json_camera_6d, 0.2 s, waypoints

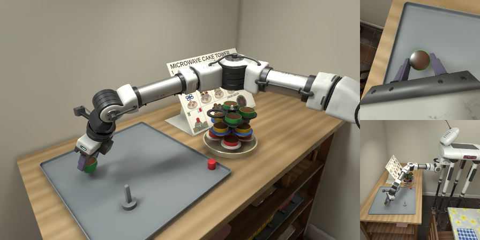R -277 122 708, -44 70 56, 33 -45 83, 51. Base. Camera 482, -4 -89 -46
{"arm": {"position": [-0.277, 0.122, 0.708], "rotation": [-0.833, -0.552, 0.032, 0.330, -0.449, 0.830], "gripper": 0.051}, "base": [0.000, 0.000, 0.000]}

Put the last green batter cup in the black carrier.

{"arm": {"position": [-0.227, 0.093, 0.715], "rotation": [-0.835, -0.549, 0.042, 0.337, -0.449, 0.827], "gripper": 0.047}, "base": [0.000, 0.000, 0.000]}
